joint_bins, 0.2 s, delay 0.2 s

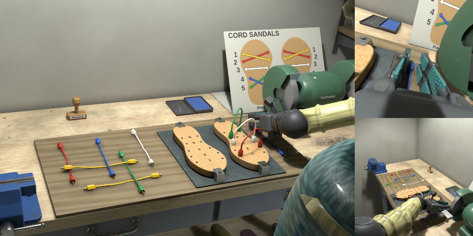R joints 128 75 29 114 9 49 104, 783 -573 893, 86 -30 -42, -33 -94 1, 25. Torso joints 587. Camera -191 627 1652, 67 -58 -46, -62 -78 8

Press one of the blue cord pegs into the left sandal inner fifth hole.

128 128 128 128 128 128 128 58 128
